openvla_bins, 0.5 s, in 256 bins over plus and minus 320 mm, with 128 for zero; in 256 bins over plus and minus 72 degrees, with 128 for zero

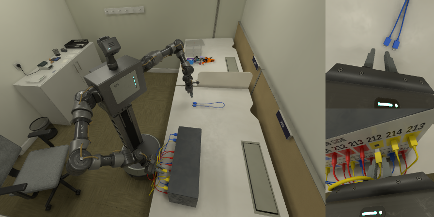R -1 404 992, 76 55 34, -21 71 -67, 15. L 299 -135 1564, 32 70 64, -18 71 -68, 27. Base. Camera 1127, -9 -70 -71

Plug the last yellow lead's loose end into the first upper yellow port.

129 129 128 128 128 128 0 128 129 129 128 128 128 62 128 128 128
